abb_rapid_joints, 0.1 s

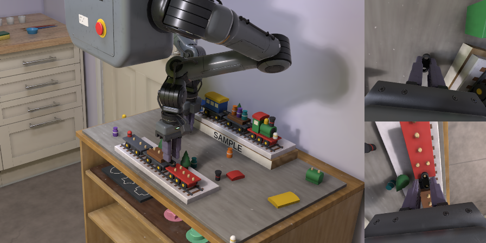R joints 67 6 -125 125 -73 -39 120, 142 -62 100, 0 0 -100, -100 -1 0, 25. L joints 76 26 -125 95 -50 -15 72, 387 156 42, 0 0 -100, 100 8 0, 17. Torso joints 761. Base. Camera -706 -1137 871, 58 70 -43, 78 -62 4
T_ROB_R: MoveAbsJ [67.2,5.9,-124.6,125.0,-72.5,-39.3,119.7], vmax, fine, tool0;
T_ROB_R: g_MoveTo 24.6;
T_ROB_L: MoveAbsJ [76.2,25.7,-125.2,95.0,-49.9,-15.5,72.4], vmax, fine, tool0;
T_ROB_L: g_MoveTo 16.7;
Set_torso [760.8];
Set_base [0.0,0.0,0.0];

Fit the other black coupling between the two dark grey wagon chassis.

T_ROB_R: MoveAbsJ [71.2,5.4,-123.7,127.7,-72.8,-36.0,122.5], vmax, fine, tool0;
T_ROB_R: g_MoveTo 34.6;
T_ROB_L: MoveAbsJ [77.2,26.3,-124.7,102.2,-52.4,-18.9,77.3], vmax, fine, tool0;
T_ROB_L: g_MoveTo 11.8;
